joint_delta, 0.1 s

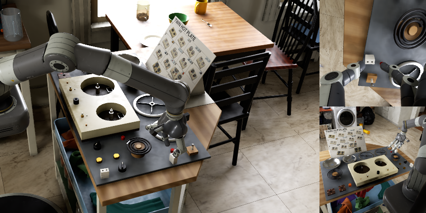R joints 55 51 33 73 -39 71 -140, 629 -366 950, 10 10 -99, -12 99 9, 37, tips 0 -31 176, 30 125 157, 0 29 178, -30 125 157. Torso joints 764. Base. Camera -41 -1405 2050, 40 70 -59, 89 -45 8

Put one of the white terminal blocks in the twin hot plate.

R498509499493501495501501t500499500i500500500m500501500r500500500
